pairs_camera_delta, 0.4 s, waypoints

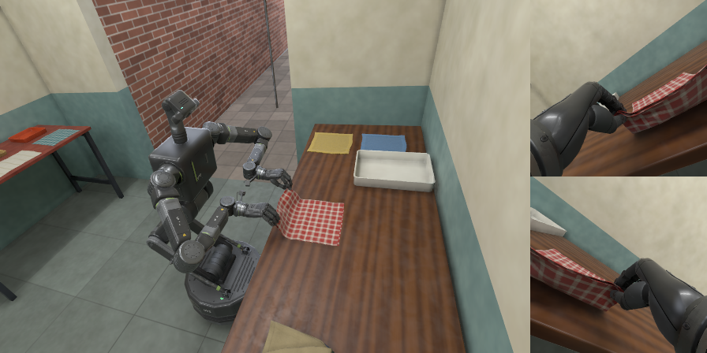R 48 190 1268, 76 61 23, 59 -50 -63, 0, tips 19 40 124, 22 55 126, 3 53 126, -13 48 122, -28 49 109. L 118 56 1436, 73 66 16, -59 49 64, 0, tips 16 -40 124, 22 -53 126, 6 -50 125, -13 -47 122, -28 -49 109. Base. Camera 986, -13 -80 -58

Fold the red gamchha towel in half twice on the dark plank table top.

R: position x=+17 y=-15 z=-19 rotation rx=+2.8 ry=-5.3 rz=+6.7 thumb thumb_x=+1 thumb_y=+32 thumb_z=-17 index index_x=-2 index_y=-21 index_z=-10 middle middle_x=+1 middle_y=-12 middle_z=-6 ring ring_x=+1 ring_y=+0 ring_z=+0 little little_x=+0 little_y=+0 little_z=+0 | L: position x=+17 y=-16 z=-20 rotation rx=+2.7 ry=-5.3 rz=+6.8 thumb thumb_x=+3 thumb_y=-32 thumb_z=-17 index index_x=-4 index_y=+21 index_z=-10 middle middle_x=+0 middle_y=+8 middle_z=-5 ring ring_x=+0 ring_y=+0 ring_z=+0 little little_x=+0 little_y=+0 little_z=+0
